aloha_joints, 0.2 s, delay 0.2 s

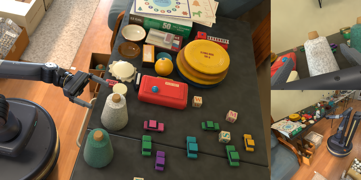R joints -18 -1 102 -111 37 -67, 545 27 851, 96 -28 6, -28 -96 1, 110. Torso joints 13. Camera 700 -537 1683, -2 60 -80, 98 18 11
[-0.317, -0.025, 1.786, -1.932, 0.649, -1.174, 1.00, 0.013]

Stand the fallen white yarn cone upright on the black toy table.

[-0.366, -0.093, 1.782, -1.815, 0.673, -1.311, 1.00, 0.013]
